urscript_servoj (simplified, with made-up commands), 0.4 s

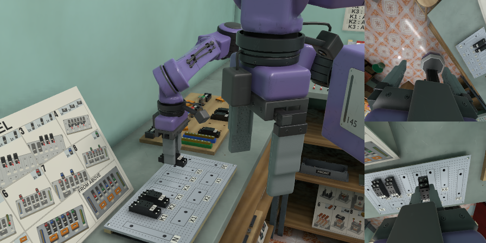R joints 105 49 73 98 -50 -101 118, 521 -223 88, -1 -1 -100, -64 -77 1, 22. L joints 155 16 20 74 11 -105 46, 542 249 330, 0 0 -100, 0 -100 0, 94. Torso joints 722. Camera 743 604 549, -26 -88 -39, -96 29 1
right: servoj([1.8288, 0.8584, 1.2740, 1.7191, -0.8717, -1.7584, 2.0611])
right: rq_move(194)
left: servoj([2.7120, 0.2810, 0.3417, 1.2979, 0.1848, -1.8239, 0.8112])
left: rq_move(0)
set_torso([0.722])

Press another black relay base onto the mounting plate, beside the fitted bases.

right: servoj([1.7668, 0.6440, 1.2957, 1.5056, -0.8804, -1.7176, 2.0561])
right: rq_move(254)
left: servoj([2.7137, 0.2803, 0.3422, 1.3003, 0.1857, -1.8237, 0.8128])
